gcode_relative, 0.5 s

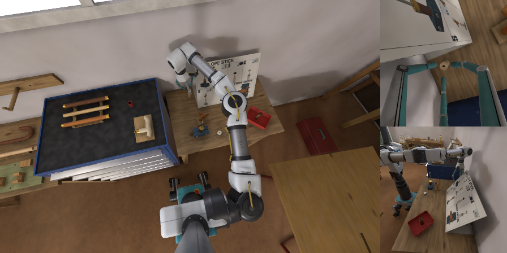R 773 -109 894, 9 -21 -97, -63 74 -22, 44, tips 0 -28 199, 25 14 199, -25 14 200. Base. Camera 188 -15 1711, 35 -6 -93, -18 -98 0

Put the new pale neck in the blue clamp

G91 G1 X0.7 Y-4.0 Z-49.0 A0.0 B0.0 C0.0 S43.9
